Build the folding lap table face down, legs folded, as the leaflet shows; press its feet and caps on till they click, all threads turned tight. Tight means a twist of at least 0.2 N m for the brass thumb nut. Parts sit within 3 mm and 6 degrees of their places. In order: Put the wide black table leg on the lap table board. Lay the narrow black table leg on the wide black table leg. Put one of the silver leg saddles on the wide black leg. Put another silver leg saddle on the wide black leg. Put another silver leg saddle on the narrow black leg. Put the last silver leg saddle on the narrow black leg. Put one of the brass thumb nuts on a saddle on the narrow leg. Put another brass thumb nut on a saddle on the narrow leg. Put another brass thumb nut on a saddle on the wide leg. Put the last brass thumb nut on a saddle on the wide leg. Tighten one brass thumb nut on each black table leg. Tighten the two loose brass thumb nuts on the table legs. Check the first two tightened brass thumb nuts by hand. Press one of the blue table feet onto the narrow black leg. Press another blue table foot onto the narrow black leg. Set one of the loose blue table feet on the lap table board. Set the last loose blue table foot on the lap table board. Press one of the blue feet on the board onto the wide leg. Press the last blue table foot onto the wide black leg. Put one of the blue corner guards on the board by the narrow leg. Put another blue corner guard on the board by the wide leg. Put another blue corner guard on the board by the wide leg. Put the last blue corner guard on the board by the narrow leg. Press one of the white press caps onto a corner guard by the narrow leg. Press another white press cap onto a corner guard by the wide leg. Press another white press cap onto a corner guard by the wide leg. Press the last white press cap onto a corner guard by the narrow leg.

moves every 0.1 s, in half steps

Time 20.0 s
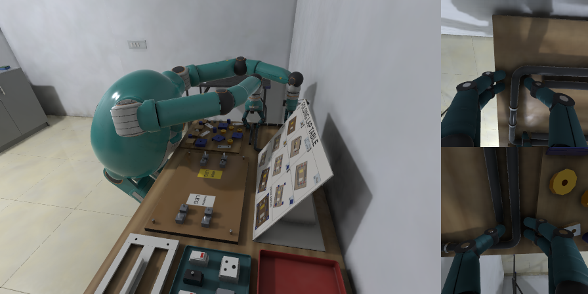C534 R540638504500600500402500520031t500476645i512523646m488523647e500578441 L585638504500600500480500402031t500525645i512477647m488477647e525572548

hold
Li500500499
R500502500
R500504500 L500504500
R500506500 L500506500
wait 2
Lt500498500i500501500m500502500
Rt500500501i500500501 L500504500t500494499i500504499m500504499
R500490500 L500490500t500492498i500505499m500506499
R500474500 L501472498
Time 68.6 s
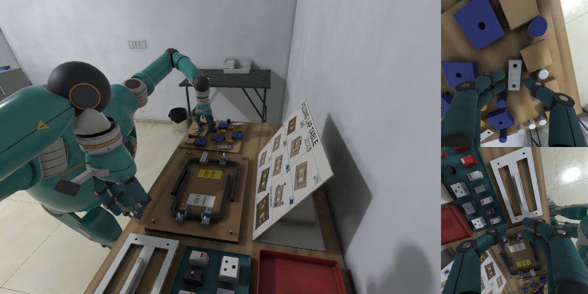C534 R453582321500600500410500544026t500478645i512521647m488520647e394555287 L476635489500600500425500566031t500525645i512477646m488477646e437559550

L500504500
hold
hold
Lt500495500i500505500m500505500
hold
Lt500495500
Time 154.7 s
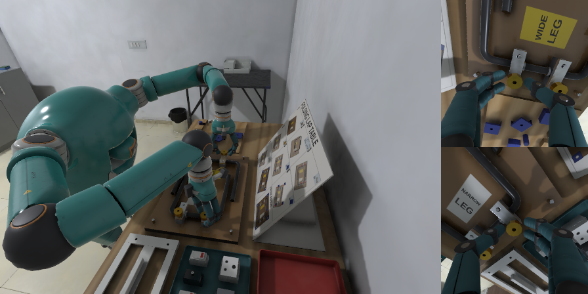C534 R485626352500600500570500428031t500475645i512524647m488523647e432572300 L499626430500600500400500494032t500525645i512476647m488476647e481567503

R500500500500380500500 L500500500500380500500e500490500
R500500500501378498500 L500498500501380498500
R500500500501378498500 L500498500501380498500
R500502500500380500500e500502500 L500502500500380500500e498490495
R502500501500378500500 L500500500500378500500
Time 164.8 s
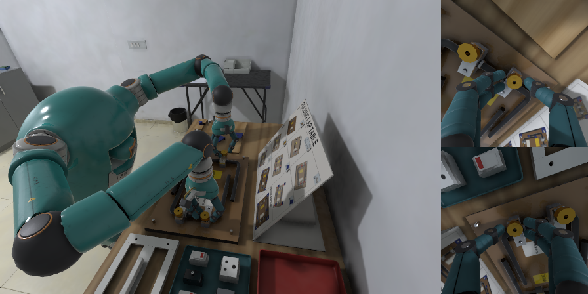C534 R485627352500600500406500534031t500475646i512523646m488523647e433576300 L499627430500600500588500547032t500525646i512477647m488476647e480559502

R500500500500380500500 L500500500500380500500e497486497
R500502500500380500500 L501500498500380500500
R500500500501388498500e500502500 L501498498501388498500
R500500500501428498500 L500500500500430500500
R500498500500472500500 L500500500500474500500
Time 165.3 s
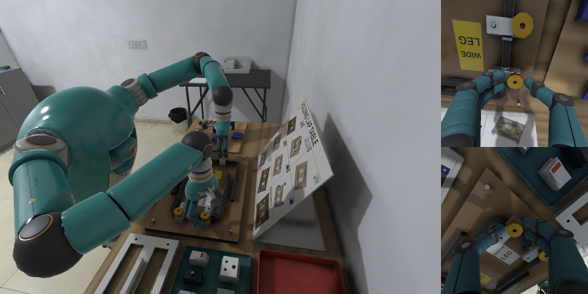C534 R485627352500600500419500442031t500475646i512523646m488523647e432577300 L499627430500600500512500599032t500525646i512477647m488476647e479556501

R500500500
L500500500
Rt500505500i500497500m500496500 Lt500495500i500506500m500505500
Rt500506500i500496501m500495500 Lt500494500m500506500
Rt500506500m500495500 Lt500494500i500507500m500506500
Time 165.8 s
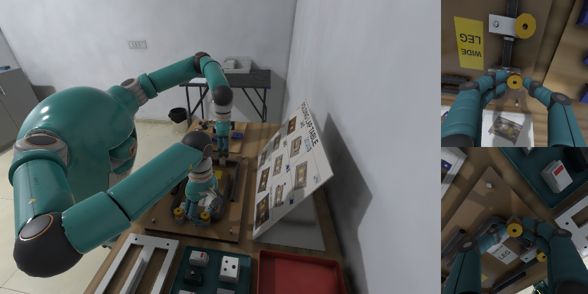C534 R485627352500600500420500440025t500479646i512521647m488520647e433577300 L499627430500600501510499599023t500521646i512481647m488481647e479556501

Rt500501500i500495500m500495500 Li500507499m500506499
Ri500494500m500495500 Lt500500499i500507499m500506499
Ri500494499m500495500 Li500502499m500506499
Ri500494500m500495500 Lt500496499i500502499m500501500
Rt500505498i500498499m500498499 Lt500491498i500504499m500502499
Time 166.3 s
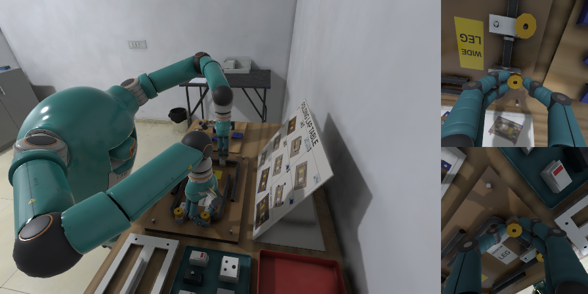C534 R485627352500600500420500440020t500478646i512515647m488515647e432577300 L499627430500600501510499599019t500521646i512485647m488485647e479556501

Rt500509497i500496498m500496498 Lt500489497i500505498m500503498
Rt500513496i500494497m500494497 Lm500504498
R500500500500508500500i500493497m500493497 L500500500500506500500i500506498
R500500500500546500500 L500500500500546500500
R500500500500588500500t500510496i500492497 L500500500500588500500e502506501
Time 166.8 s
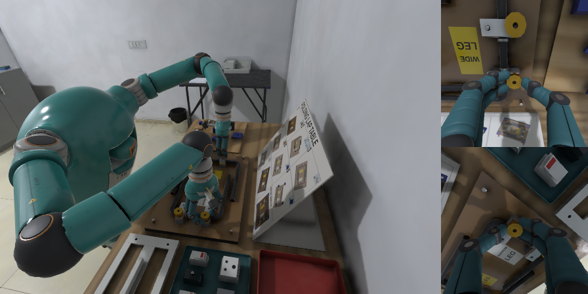C534 R485627352500600500408500460018t500480646i512515647m488516646e433577300 L499627431500600501533500595017t500519646i512485647m488484646e479557501

R500500500500608500500m500492497 L500500500499606502500m500505499
R500500500500612500500e498492499 L500500500499610502500i500507497
R500498500500612500500 L500500500500612500500t500490497i500508497m500506498
R500498500500612500500 L498500499500612500500t500489496m500507497
R500498500500612500500 L498500499500612500500e501508503
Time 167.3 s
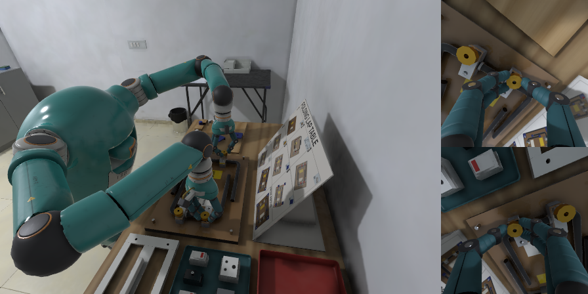C534 R485627352500600500419500559018t500480645i512515646m488516646e432576300 L499627430500600500598500521017t500519646i512485647m488485646e480560502

R500498500500612500500e500496500 L500500500499612502500i500508497
R500498500500612500500 L500500500499612502500
R502498501500612500500 L500500500500612500500
R502498501500612500500e500492500 L500500500500612500500e502506501
R500498500500612500500 L500500500500612500500
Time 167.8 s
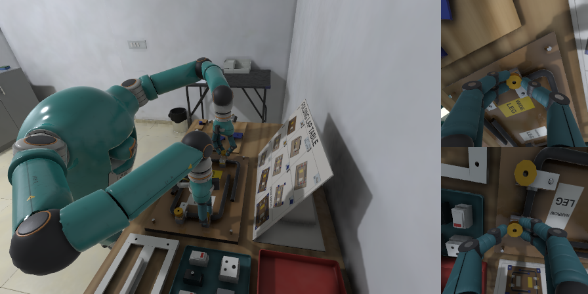C534 R485627352500600500509500600018t500480645i512515647m488516646e432575300 L499627430500600500568500427017t500519645i512485647m488485646e481562502

R501498498500614500500 L500500500499612502500
R503498499500612500500 L500500500499610502500
R501498498500612500500e500492500 L499500502500610500500e502502501
R501498498500614500500 L499500502500612500500
R501498498500612500500 L500500500500612500500
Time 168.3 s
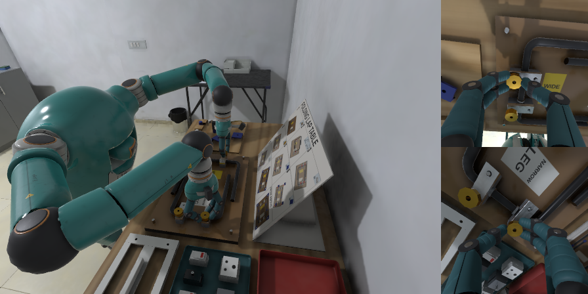C534 R485627352500600500591500542018t500480645i512515647m488515646e432574300 L499627430500600500472500404017t500519645i512485647m488485646e481564503

R501498498500612500500 L502500501499612502500
R501498498500614500500e498492499 L502500501499612502500
R501498498500612500500 L500500500500612500500e502504501
R501498498500612500500 L500498500500612500500
R501498498500612500500 L500500500499610502500
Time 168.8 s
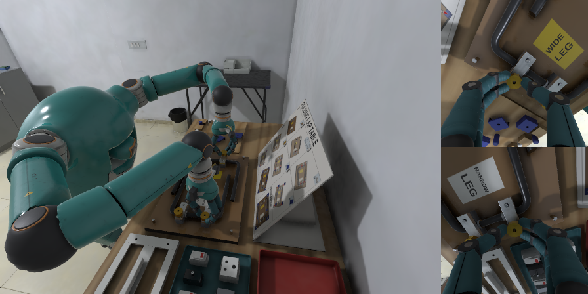C534 R485627352500600500582500443018t500480645i512515646m488515646e432573300 L499627430500600500403500475017t500519645i512485646m488485646e481567503

R501498498500614500500 L500500500499612502500
R501498498500612500500e500490500 L500498500500612500500e498500499
R501498498500612500500 L500500500500612500500
R499498497500614500500 L500500500499612502500
R498498499500612500500 L500498500499612502500
